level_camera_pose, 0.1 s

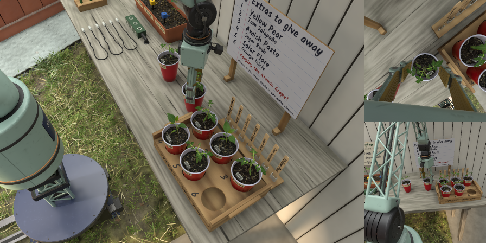R 50 774 727, 0 100 0, -27 0 -96, 88. Base. Camera 1672, 0 80 59, 100 -1 0
R513694432500600500473500404088 B500500500

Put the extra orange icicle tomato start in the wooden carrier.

R513692432500600500473500404083
